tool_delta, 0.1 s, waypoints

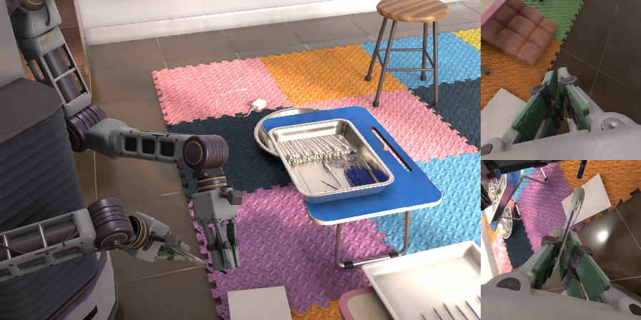R -170 837 913, 41 75 52, -46 66 -59, 8. L -57 821 855, 16 77 -61, -55 -45 -71, 5. Camera 1252, -2 56 83, 100 3 0

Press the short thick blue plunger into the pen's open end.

R500500500498500500492 L493499501501500499495
